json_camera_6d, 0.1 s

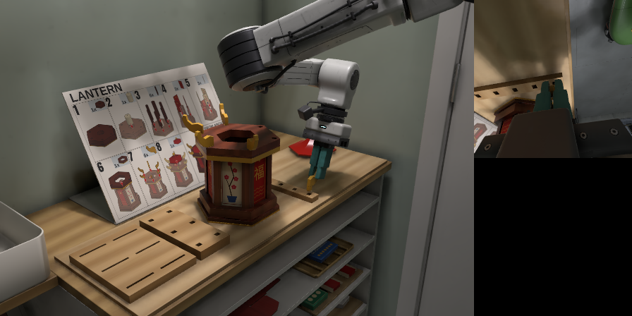R 186 34 1136, -21 97 14, 75 25 -61, 7. Base. Camera 527, -1 -93 -38
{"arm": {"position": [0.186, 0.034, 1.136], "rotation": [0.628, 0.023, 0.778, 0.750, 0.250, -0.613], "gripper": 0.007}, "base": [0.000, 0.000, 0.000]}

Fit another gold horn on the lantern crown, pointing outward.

{"arm": {"position": [0.184, 0.003, 1.121], "rotation": [0.643, 0.024, 0.765, 0.738, 0.247, -0.628], "gripper": 0.000}, "base": [0.000, 0.000, 0.000]}
